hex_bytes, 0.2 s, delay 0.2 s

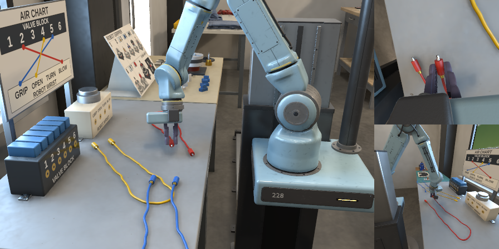R -39 475 1045, 3 95 -31, -99 0 -11, 13. Camera 524, 0 38 93, 100 0 0

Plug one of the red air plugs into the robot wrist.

72A8D475376C7FF9BDFFF
